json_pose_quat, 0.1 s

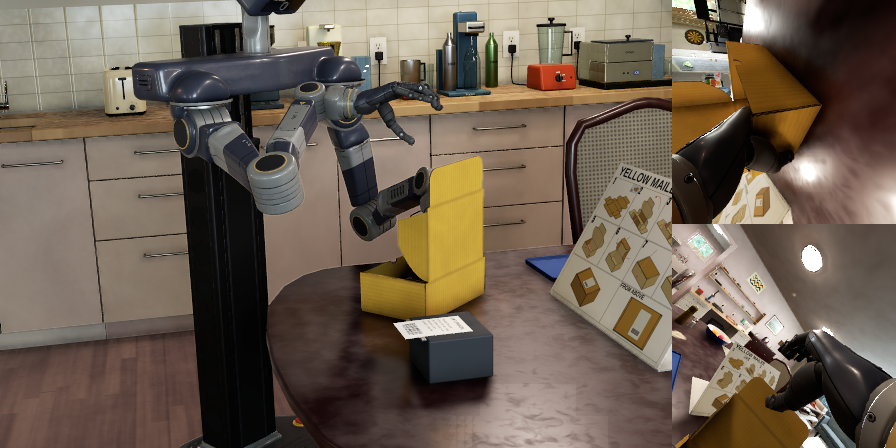R 436 70 1110, 75 25 -62, 51 39 77, 73, tips 14 3 125, 21 90 126, 4 90 125, -13 91 121, -28 93 108. L 489 118 774, 66 12 -74, -5 99 12, 4, tips 15 -36 125, 22 -55 126, 4 -55 125, -13 -52 122, -28 -52 109. Base. Camera 1572 -1430 1368, -66 71 -24, 74 67 -4
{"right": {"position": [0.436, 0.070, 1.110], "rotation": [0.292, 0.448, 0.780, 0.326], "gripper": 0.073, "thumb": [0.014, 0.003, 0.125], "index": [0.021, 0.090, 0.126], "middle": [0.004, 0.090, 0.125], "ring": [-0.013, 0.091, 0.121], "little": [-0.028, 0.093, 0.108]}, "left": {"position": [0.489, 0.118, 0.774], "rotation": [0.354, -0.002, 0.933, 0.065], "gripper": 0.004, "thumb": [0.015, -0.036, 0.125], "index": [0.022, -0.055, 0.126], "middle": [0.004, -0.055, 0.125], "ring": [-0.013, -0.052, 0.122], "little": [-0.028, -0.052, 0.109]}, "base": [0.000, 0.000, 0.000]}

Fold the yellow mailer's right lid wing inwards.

{"right": {"position": [0.473, 0.044, 1.084], "rotation": [0.315, 0.466, 0.734, 0.381], "gripper": 0.072, "thumb": [0.015, 0.003, 0.125], "index": [0.021, 0.091, 0.126], "little": [-0.028, 0.092, 0.108]}, "left": {"position": [0.489, 0.119, 0.767], "rotation": [0.353, 0.001, 0.933, 0.065], "gripper": 0.000, "thumb": [0.019, -0.060, 0.115], "index": [0.020, -0.042, 0.120], "middle": [0.004, -0.051, 0.123], "ring": [-0.012, -0.049, 0.120]}}
